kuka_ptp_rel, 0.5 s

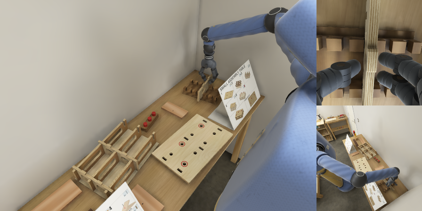R joints 94 55 -124 65 -67 14 -91, 791 -704 105, -8 -2 -100, -97 -23 8, 24, tips 0 -24 176, 15 23 178, -15 23 178. Torso joints 855. Base. Camera 45 472 1083, 56 -49 -67, -70 -72 -5

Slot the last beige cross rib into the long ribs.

GRIP(5.0)
SET_thumb({thumb_x 0.0, thumb_y 9.9, thumb_z 0.0})
SET_index({index_x 0.0, index_y -11.5, index_z 0.1})
SET_middle({middle_x 0.0, middle_y -9.6, middle_z 0.1})
